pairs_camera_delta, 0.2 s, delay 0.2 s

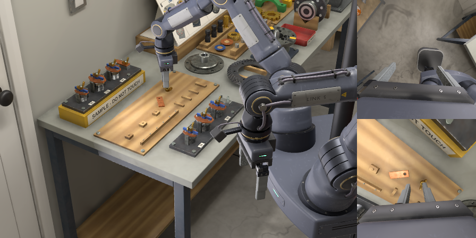R -48 -138 2186, 2 82 58, -15 -57 81, 32. L 169 133 1368, 2 82 58, -21 -56 80, 110. Base. Camera 1210, -1 -82 -58

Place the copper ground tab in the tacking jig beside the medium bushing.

R: position x=-9 y=+15 z=-19 rotation rx=-0.6 ry=-34.1 rz=-23.7 | L: position x=+0 y=+0 z=+0 rotation rx=+0.0 ry=+0.0 rz=+0.1 | base forward=+0 left=+0 turn_left=+0.0
